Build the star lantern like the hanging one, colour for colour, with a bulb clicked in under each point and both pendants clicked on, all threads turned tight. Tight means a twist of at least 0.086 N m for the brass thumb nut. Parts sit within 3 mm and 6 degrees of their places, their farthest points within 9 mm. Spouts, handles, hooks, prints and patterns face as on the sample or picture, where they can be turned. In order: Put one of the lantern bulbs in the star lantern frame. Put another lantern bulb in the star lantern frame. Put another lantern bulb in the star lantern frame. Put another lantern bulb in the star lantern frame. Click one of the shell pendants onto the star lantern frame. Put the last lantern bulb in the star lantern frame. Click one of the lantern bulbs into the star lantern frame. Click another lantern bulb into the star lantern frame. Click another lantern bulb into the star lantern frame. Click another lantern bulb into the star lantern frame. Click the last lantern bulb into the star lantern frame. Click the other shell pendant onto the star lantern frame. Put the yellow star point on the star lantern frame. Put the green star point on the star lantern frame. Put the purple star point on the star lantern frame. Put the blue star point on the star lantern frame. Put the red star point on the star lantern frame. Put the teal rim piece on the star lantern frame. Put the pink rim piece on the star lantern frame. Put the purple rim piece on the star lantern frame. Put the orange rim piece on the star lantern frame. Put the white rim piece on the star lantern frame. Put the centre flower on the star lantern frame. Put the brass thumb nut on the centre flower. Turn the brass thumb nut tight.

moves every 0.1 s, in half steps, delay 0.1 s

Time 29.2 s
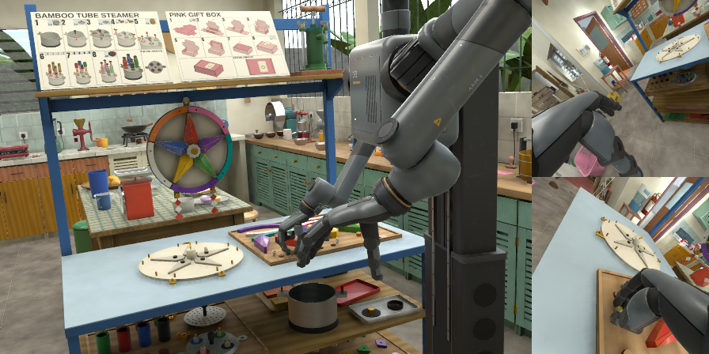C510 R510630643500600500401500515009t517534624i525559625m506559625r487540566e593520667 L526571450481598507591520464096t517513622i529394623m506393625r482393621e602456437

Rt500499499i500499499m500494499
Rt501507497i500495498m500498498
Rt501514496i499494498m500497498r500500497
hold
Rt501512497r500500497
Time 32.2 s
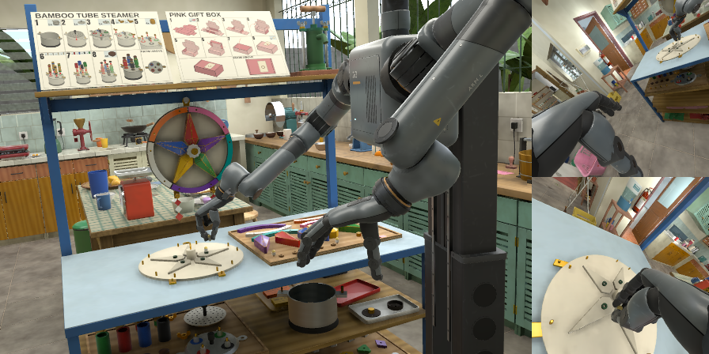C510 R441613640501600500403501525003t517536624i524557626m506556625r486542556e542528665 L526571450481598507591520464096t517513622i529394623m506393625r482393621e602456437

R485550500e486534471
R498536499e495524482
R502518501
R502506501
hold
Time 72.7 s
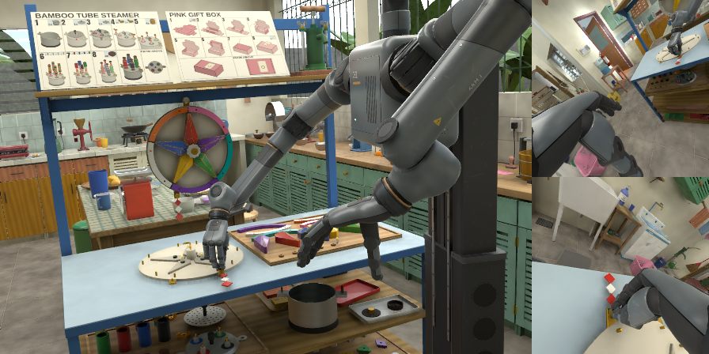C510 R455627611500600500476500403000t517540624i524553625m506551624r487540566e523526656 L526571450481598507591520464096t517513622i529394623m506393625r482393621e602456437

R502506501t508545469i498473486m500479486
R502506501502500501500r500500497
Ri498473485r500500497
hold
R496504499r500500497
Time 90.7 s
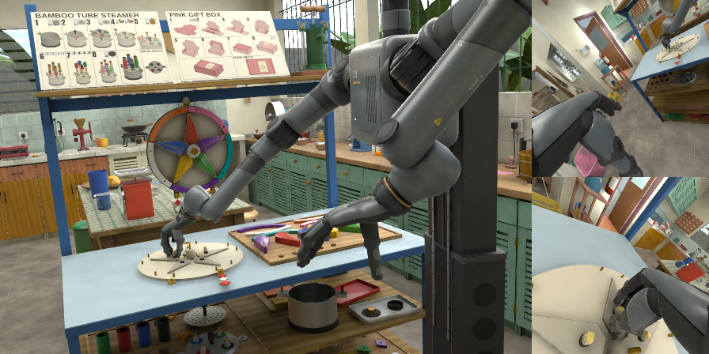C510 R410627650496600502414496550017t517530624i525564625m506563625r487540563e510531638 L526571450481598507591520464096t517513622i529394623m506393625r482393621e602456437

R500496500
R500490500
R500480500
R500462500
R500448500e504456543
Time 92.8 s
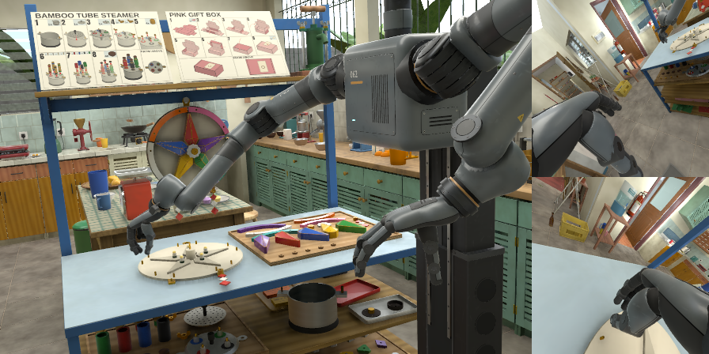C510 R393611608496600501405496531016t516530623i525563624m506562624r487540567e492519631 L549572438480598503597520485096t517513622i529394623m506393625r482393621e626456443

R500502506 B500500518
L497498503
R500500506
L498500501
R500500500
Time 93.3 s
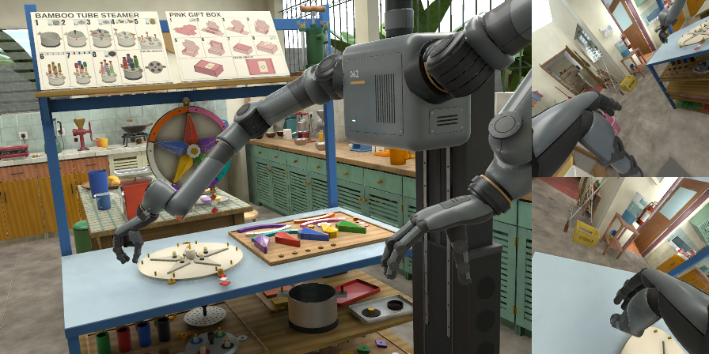C510 R390612595496600501403496524016t516530623i525563624m506562624r487540567e487519624 L557571436480598502598520491096t517513622i529394623m506393625r482393621e634456446

hold
hold
hold
hold
R503500511
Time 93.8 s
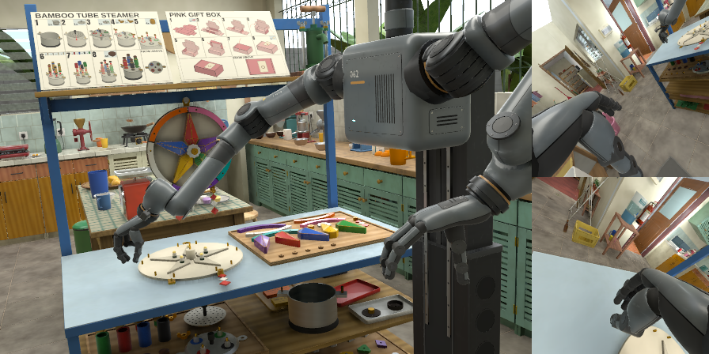C510 R390612596496600501403496524016t516530623i525563624m506562624r487540567e487519624 L557571437480598502598520491096t517513622i529394623m506393625r482393621e633456446

R510498524
R519498547
R526498566499500498500
R531498584
R533498591499502498500
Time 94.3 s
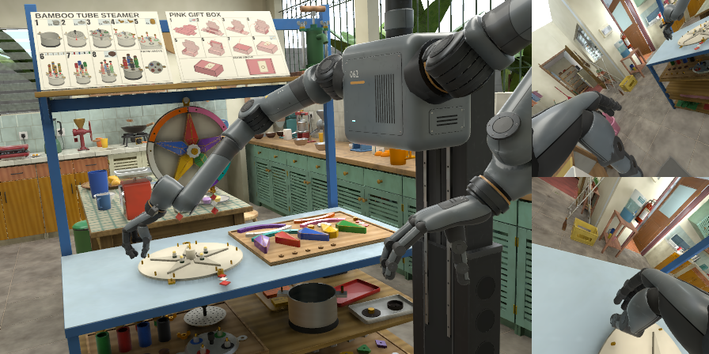C510 R394611607497600500403497524016t516530623i525563624m506562624r487540567e490517631 L557571436480598502598520491096t517513622i529394623m506393625r482393621e633456446

R535500592
R535500592
R535500592501500498500
R535500592e525474535
R534504588499502498500e521478527
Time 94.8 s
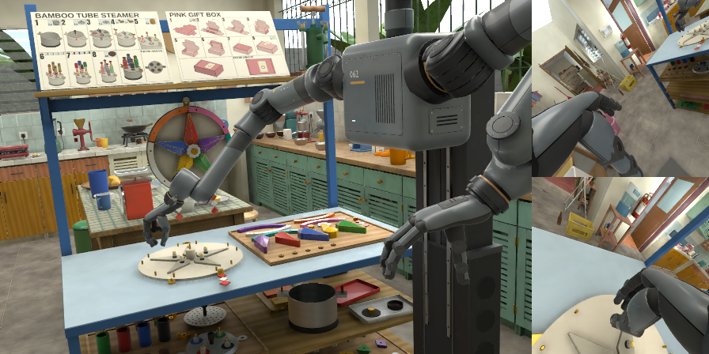C510 R404611633498600500403498525016t516530623i525563624m506562624r487540567e498511644 L557571437480598502598520491096t517513622i529394623m506393625r482393621e633456446

R532510583
R523524561
R515534540
R509532519501500498500
R502520507
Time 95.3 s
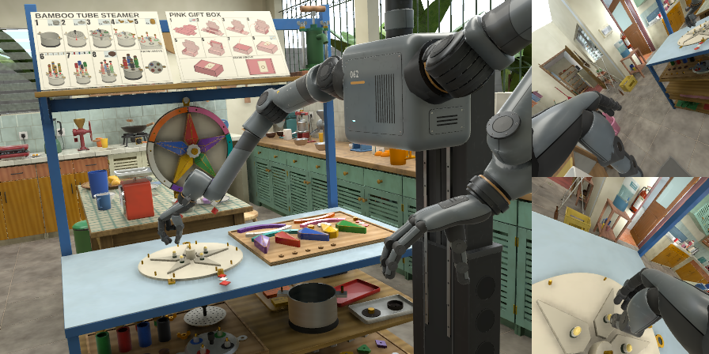C510 R411617650500600500403500526016t516530623i525563624m506562624r487540567e503511649 L557571437480598502598520491096t517513622i529394623m506393625r482393621e633456446

R500512500
hold
hold
hold
hold
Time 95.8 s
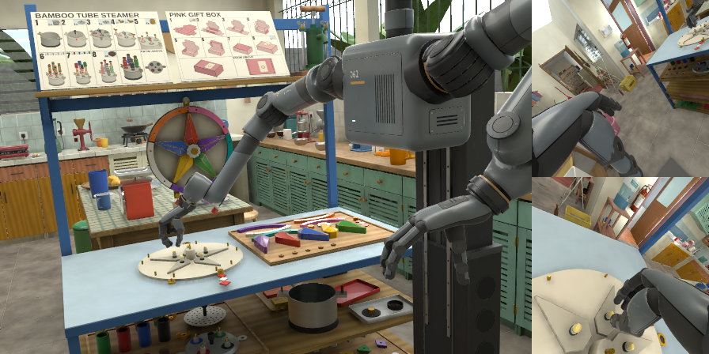C510 R411619650500600500403500526016t516530623i525563624m506562624r487540567e503513648 L557571437480598502598520491096t517513622i529394623m506393625r482393621e633456446

hold
hold
R500498500
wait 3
R499502502t500504500i500496500m500496500
R499504502
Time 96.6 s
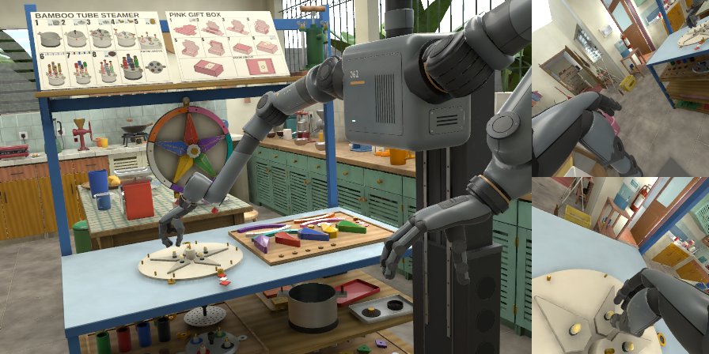C510 R411619650500600500403500526016t516530623i525563624m506562624r487540567e503513648 L557571437480598502598520491096t517513622i529394623m506393625r482393621e633456446

R500506500i500496500
R501506498t500504500i500496500m500496500
R500506500i500496500m500496500
R500506500t500503500i500495500m500496500
R502506501t500504500i500495500m500496500
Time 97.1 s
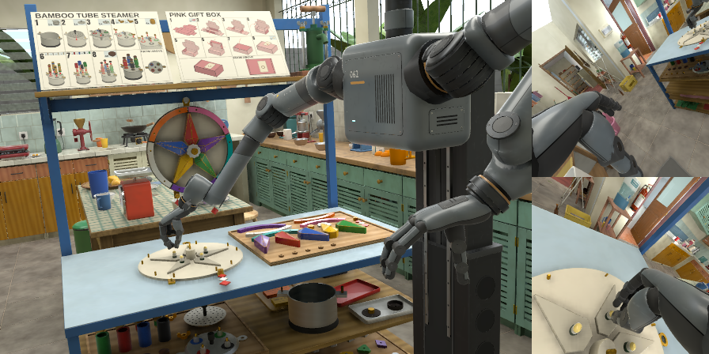C510 R411621650500600500403500526003t517536623i524557625m506556624r487540567e503515647 L557571437480598502598520491096t517513622i529394623m506393625r482393621e633456446

R500506500i500495500m500496500
R500512500t500504500
R500518500t500504500
R500528500t502511496i499493497m500495497r500500499
R500532500t503521491i499488495m500490495r500500497
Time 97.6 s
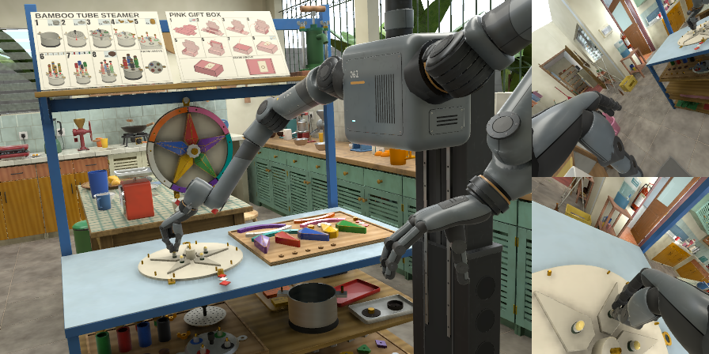C510 R411624650500600500403500526000t516540624i524551625m506552624r487540567e503518646 L557571437480598502598520491096t517513622i529394623m506393625r482393621e633456446

R502538501t502516494i499492497m500493497
R501544502t502510497i500494498m500498499r500500497
R501544502499500498500t501504499i500497499m500501501
Ri500497499
R501546502
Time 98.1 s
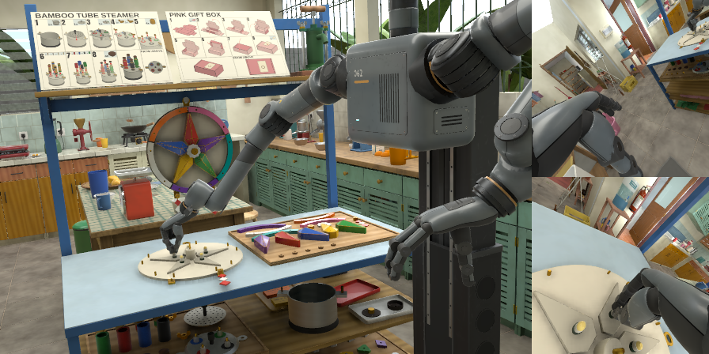C510 R411625650498600500404498527000t517540623i524550624m506547622r487540563e503521643 L558572436479598502597521491096t517513622i529394623m506393625r482393621e633456445

R501544502
R502534501
R502522501
R499500502
R501478502r500500501
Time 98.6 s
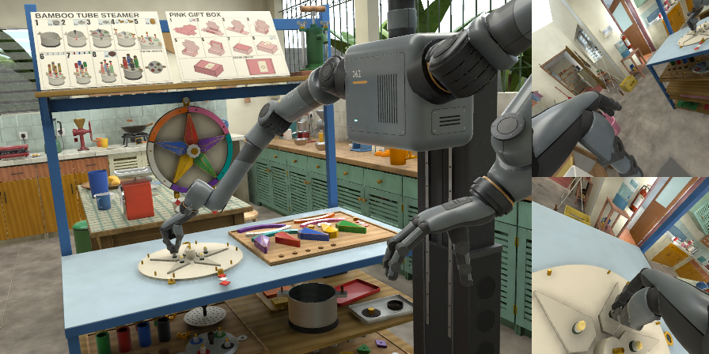C510 R411625650499600500404499526000t517539623i524550624m506548623r487540563e503521644 L557572436480598502598520491096t517513622i529394623m506393625r482393621e633456446

R505468506
R513468512t500505498
R527482527t501506498i500497499m500499499
R537494542t501507498i500496498m500498499
R536502546t501508497i500495498
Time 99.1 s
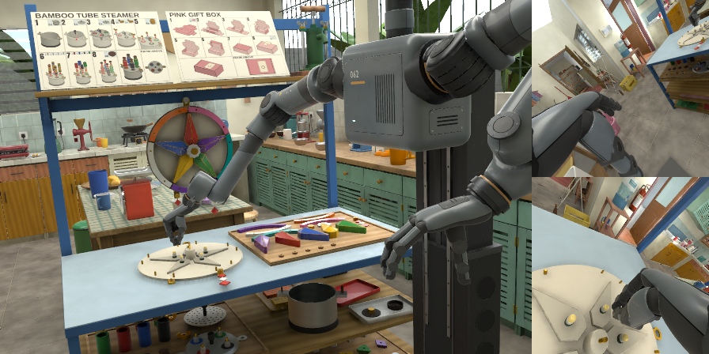C510 R415619654500600500404500526000t517541623i524551625m506549623r487540564e506513650 L557571436480598502598520491096t517513622i529394623m506393625r482393621e633456446

R531504543t501509497m500497499r500500499
R524502530t502510496i499494497m500497498 L498500501
R516502517t501503499i500497499m500501500r500500497
R507508504t501501499i500498499
R502518499r500501498
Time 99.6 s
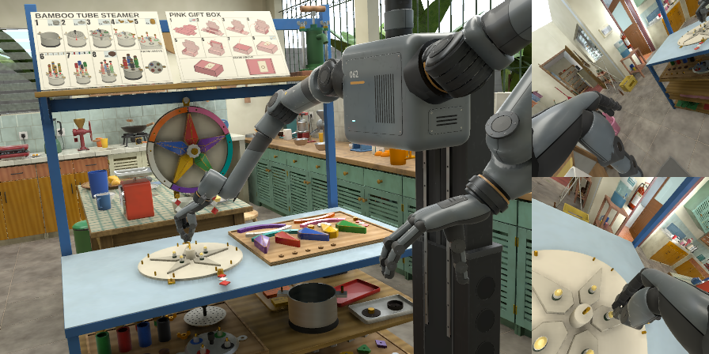C510 R421620663500600499404500526000t517542623i524552625m506550623r487540562e512512655 L557571437480598502598520491096t517513622i529394623m506393625r482393621e633456446

R499526498i500498499
R498528501t500502500
R500530500r500500501
R502532501t500505499i500497499m500499500
R502538501r500500502
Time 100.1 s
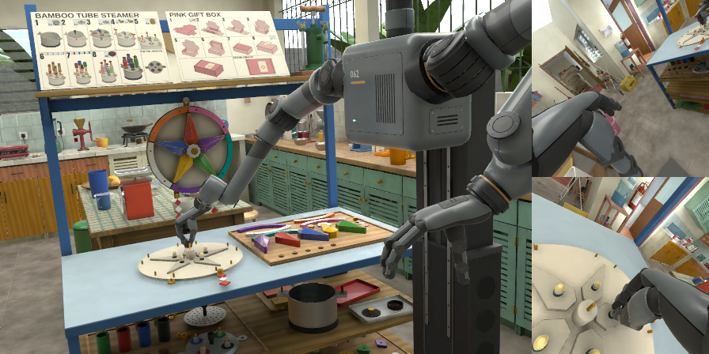C510 R421624663499600499404499526000t517540623i524551624m506550623r487541561e512518652 L557571436480598502598520491096t517513622i529394623m506393625r482393621e633456446

R502542501i500496499
R500542500r500500502
Rt501507498
hold
hold
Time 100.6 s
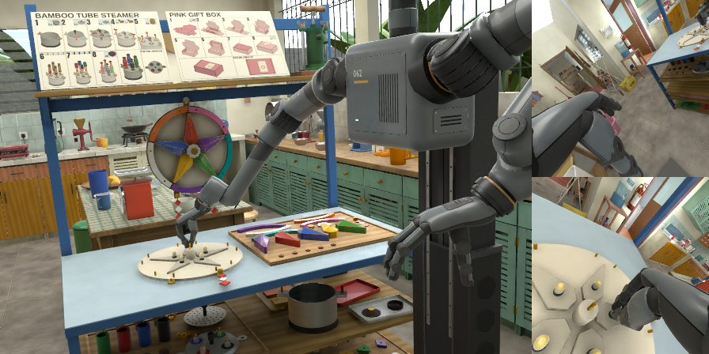C510 R421625663498600500404498527000t517539623i524550624m506549623r487541563e512521651 L558572436479598502597521491096t517513622i529394623m506393625r482393621e633456445

R502534501
R502520501
R500498500
R500478500
R507468498t500505499
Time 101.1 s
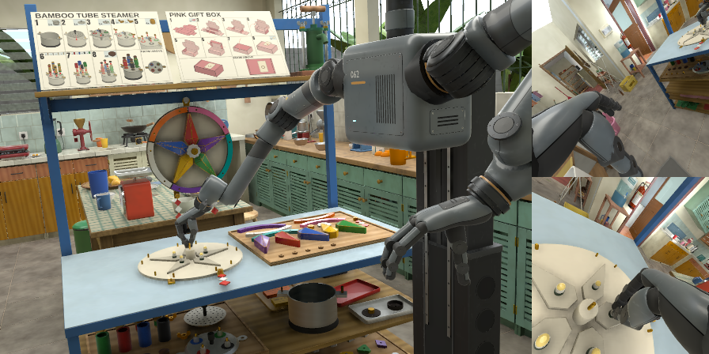C510 R421624663500600499404500526000t517541623i524550624m506550623r487541563e512518653 L557571437480598502598520491096t517513622i529394623m506393625r482393621e633456446

R519468491t500505499e511460518
R540482485t501506498m500498499e521472521
R554496481t501508497i500496498
R554504481t501509497i500495498m500497499
R544502484t501510497i499494498
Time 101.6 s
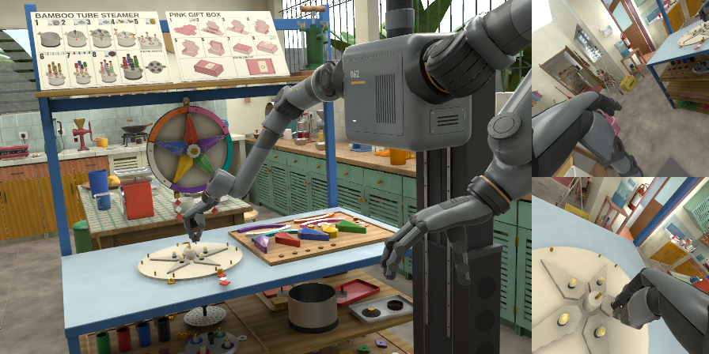C510 R430619659500600500404500526000t517542623i524552625m506550624r487541563e517510658 L557571436480598502598520491096t517513622i529394623m506393625r482393621e633456446

R533502487t502510496m500496498r500500499
R520500489t501503499i500497499m500499500r500500497
R508500494t501502500m500500499
R503500497t500501499i500498499m500501500
Rm500500499
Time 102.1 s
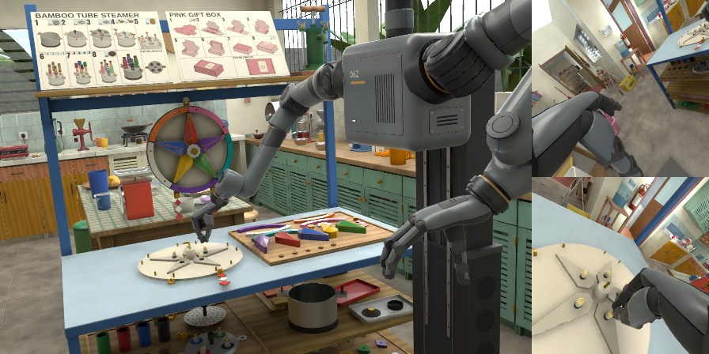C510 R437619657500600500404500527000t517541623i524552625m506550624r487541561e522508661 L557571436480598502598520491096t517513622i529394623m506393625r482393621e633456446

Rm500499500
Rm500499500
Rr500500501
R498506499
R498514499
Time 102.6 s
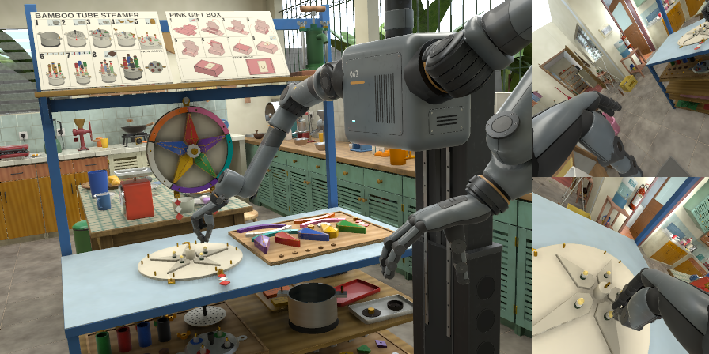C510 R436619657500600499404500526000t516541623i524552625m506550624r487541561e522508661 L557571437480598502598520491096t517513622i529394623m506393625r482393621e633456446

R500522500
R500526500
R499528502
R500532500
R502534501t501506499i500496499m500499499
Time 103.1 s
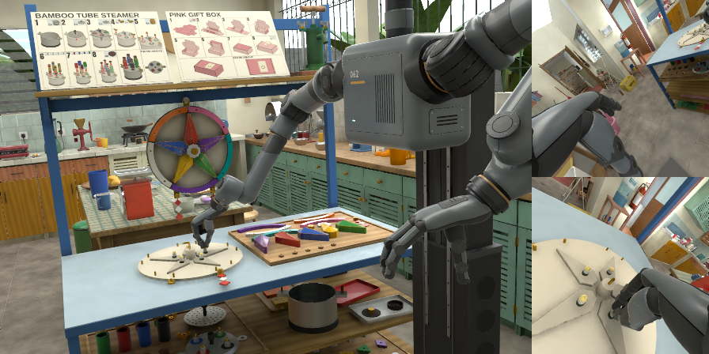C510 R436624657499600499404500527000t517540622i524551624m506549624r487541561e522513660 L557571436480598502598520491096t517513622i529394623m506393625r482393621e633456446

R502540501r500500501
R499542502m500499500r500500502
R499540502
hold
hold
R502532501
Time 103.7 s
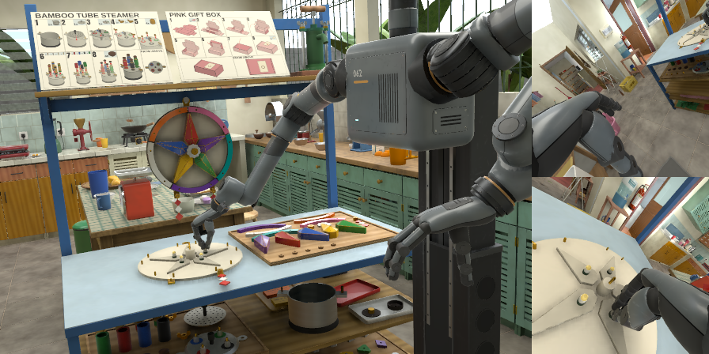C510 R436625657498600500404498527000t516537624i524550624m506548623r487541563e523516659 L558572436480598502597521491096t517513622i529394623m506393625r482393621e633456445

R502518501
R502498501
R500474500
R498464487
R500472466t501506498i500498499r500499501
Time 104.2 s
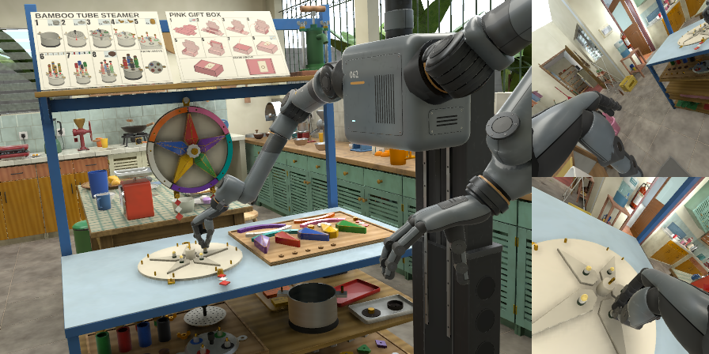C510 R436623657500600499404500526000t517541623i524549624m506549624r487541563e523512660 L556571437480598502598520491096t517513622i529394623m506393625r482393621e633456446

R501488446t501507498m500498499r500499500e485486495
R497498434t501508497i500496498
R495502440t501509497m500497498r500500499
R497506460t502510497i500494498m500496498
R498508479t502511496
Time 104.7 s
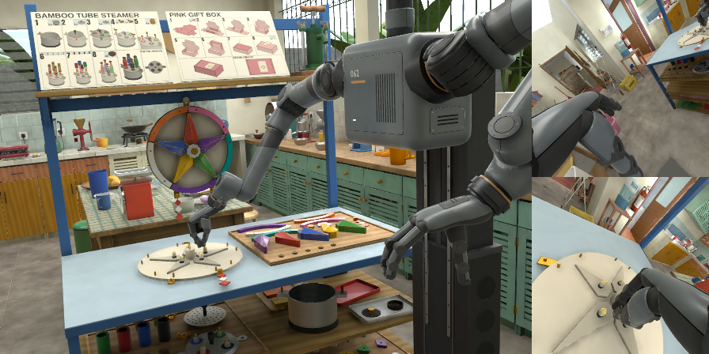C510 R436619643500600499404500526000t516542623i524551624m506549624r487540563e519508659 L557571436480598502598520491096t517513622i529394623m506393625r482393621e634456445

R500512492t501504499i500497499m500499500r500500497
R502518499t501502499i500498499m500500501
R500524500m500501500r500501498
R498528499t501502499i500498499m500500499
R498530499
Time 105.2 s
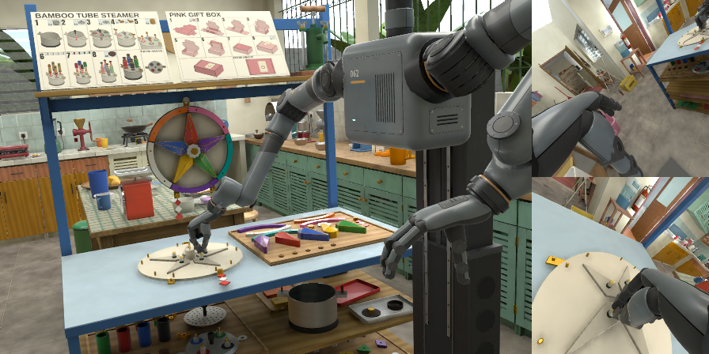C510 R436623640500600499404500527000t516541623i524552625m506550624r487541560e519513658 L557571437480598502598520491096t517513622i529394623m506393625r482393621e633456445

R502534501t501506498i500497499m500498499r500500502
R504538501
R501540502i500496499r500499503
hold
hold
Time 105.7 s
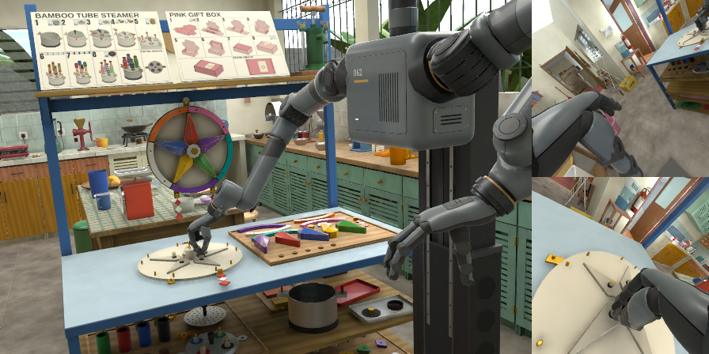C510 R435625640498600500404498527000t516539623i524550624m506549623r487541562e519516657 L558572436479598502597521491096t517513622i529394623m506393625r482393621e633456445

hold
R504534501 L490498505
R504520501
R501500502
R499476502
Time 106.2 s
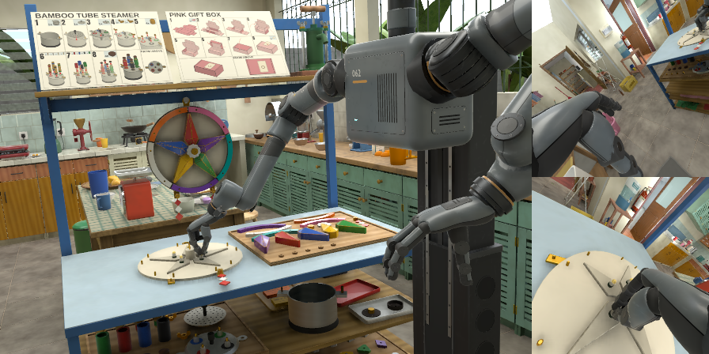C510 R435624640499600500404499526000t516540623i524550625m506550624r487540564e519515657 L557572436480598502598520491096t517513622i529394623m506393625r482393621e633456445

R486466498
R467472490i500498499e475482493
R452488486t501507498i500497499m500498499
R438498484t501508498i500496498m500497499
R442504485501500498500t502509498i500495498 L496500501
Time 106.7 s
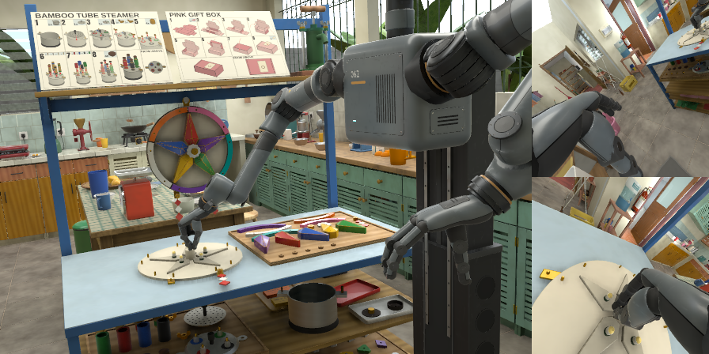C510 R427619638500600499404500526000t516541623i524551625m506550624r487540564e515511657 L557571436480598502598520491096t517513622i529394623m506393625r482393621e634456446

R457502491t502510497i500494498m500496498r500500499
R478504496t502511496
R494512498t501503499i500497499m500499500r500500497
R502520501t501501500
R502524499t501501499i500498499m500499500r500501498
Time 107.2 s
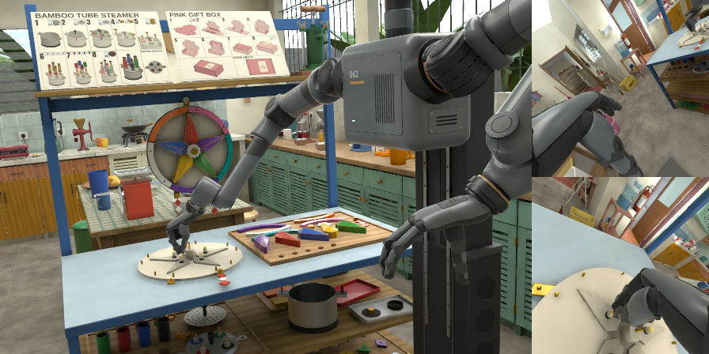C510 R419621636500600500404501526000t516542623i524552625m506550624r487540562e510516652 L557571437480598502598520491096t517513622i529394623m506393625r482393621e633456446

R500528500m500500499r500501500
R498534499i500497499m500499499
R502536501t501506498i500496499m500499499r500500502
R504542501m500499500
R502544501i500496499r500499502
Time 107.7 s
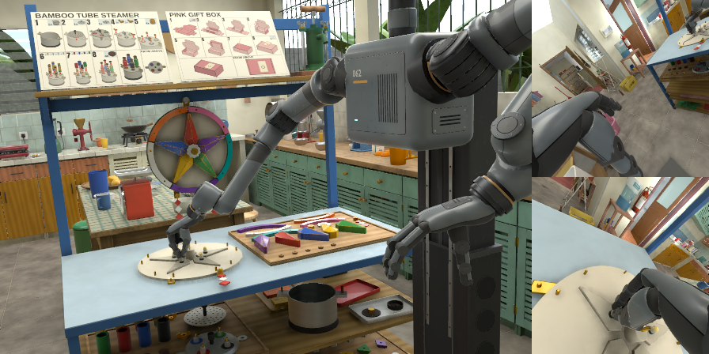C510 R419624636499600500404499527000t516540623i524550625m506549623r487541562e510521649 L558572436480598502597521491096t517513622i529394623m506393625r482393621e633456445

R503544503t501507499
R503546503
hold
R504540501
R504532501
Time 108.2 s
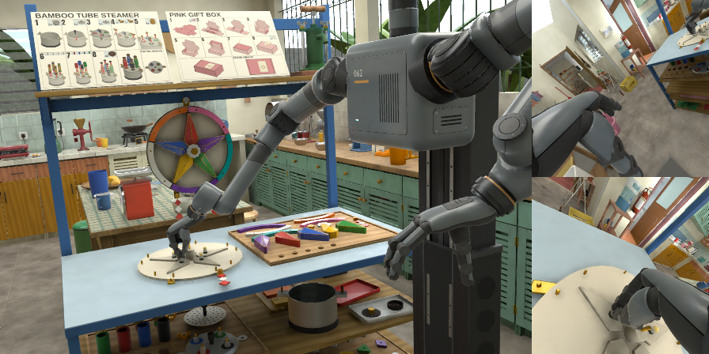C510 R419625636498600500404498527000t516539624i524549625m506548623r487540563e510522649 L558572436479598502597521491096t517513622i529394623m506393625r482393621e633456445

R501514502
R501490502
R499472502e498462514 L495498503
R500458500r500500501
R504462499t501504499i500498499 L502500499
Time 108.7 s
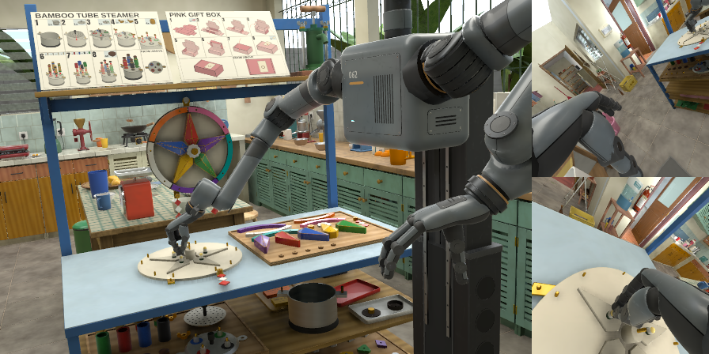C510 R419621636500600500404500526000t517541623i524550625m506549624r487540563e510517651 L556571437480598502598520491096t517513622i529394623m506393625r482393621e633456446

R504476499t501505498
Rt501506498
R498500501t501508497i500496498m500498499
Rt502510496i500494497m500497498r500500499
Rt501508498i500495498m500498499r500500497
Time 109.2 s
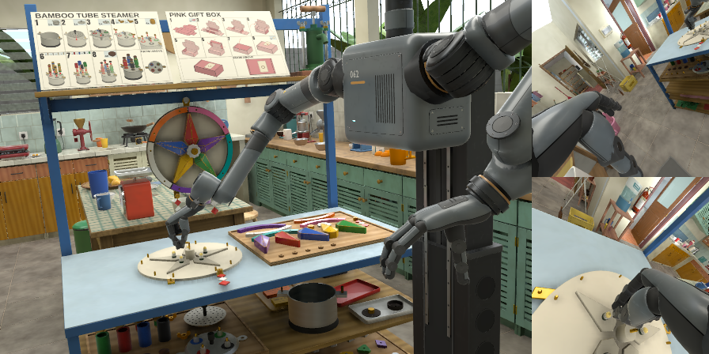C510 R419617636500600500404500526000t516542623i524552625m506549624r487540564e510512653 L556571437480598502598520491096t517513622i529394623m506393625r482393621e633456446

Rt501503499i500497499m500499500
Rt500502499i500498499m500500501
Rt500501499i500498499r500501499
R499500496t500502499m500500499r500501500 L500500500
Rm500500499 L500500500
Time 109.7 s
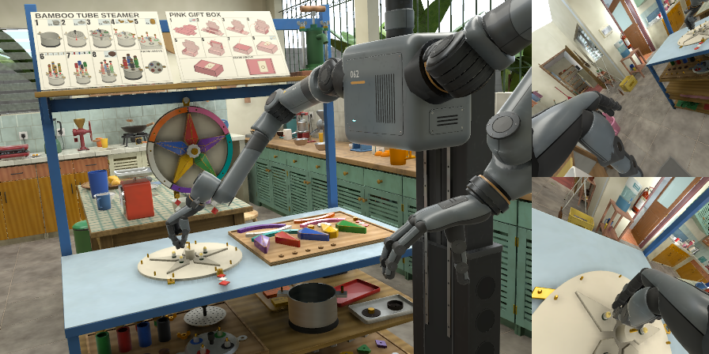C510 R419616636500600500404500526000t516541623i524552625m506550625r487541561e510512653 L557571437480598502598520491096t517513622i529394623m506393625r482393621e633456446

hold
hold
R502488501
R500478500t500499499i500502500m500503500r500500501
R500476500t500492500i501508500m500510501r500499504
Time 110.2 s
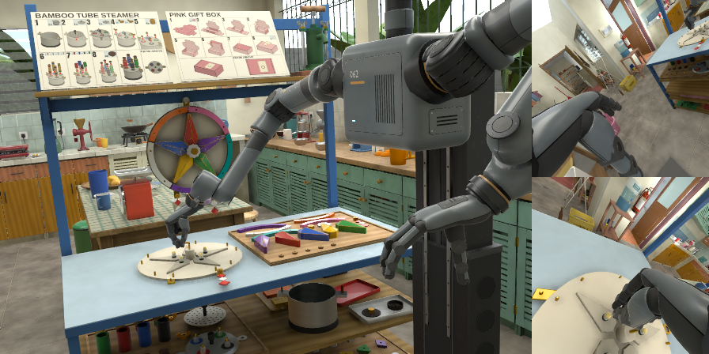C510 R419615636500600500404500526000t516541623i524552625m506550624r487541561e510511653 L557571437480598502598520491096t517513622i529394623m506393625r482393621e633456446

R500480500t500488501i501513501m500514501r500499505
Rt500489501i501511500
Rt501494501i501506500r500500502
R500500500
hold
